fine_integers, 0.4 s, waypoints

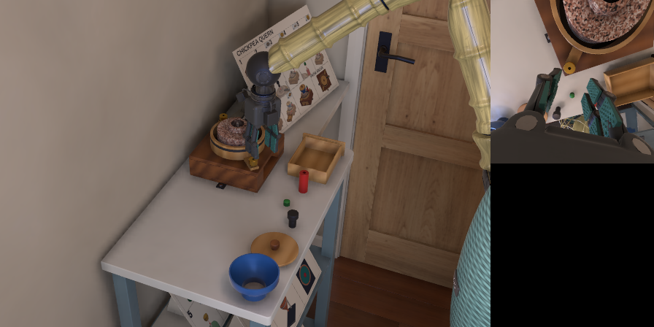R 685 -349 151, 1 0 -100, -77 -64 0, 48. Camera 505 1055 1158, 13 -79 -60, -99 -16 0
68455,-34890,15139,28439,-13323,135,4777

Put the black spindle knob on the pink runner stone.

61844,-26199,11028,31324,-1985,-17,4778
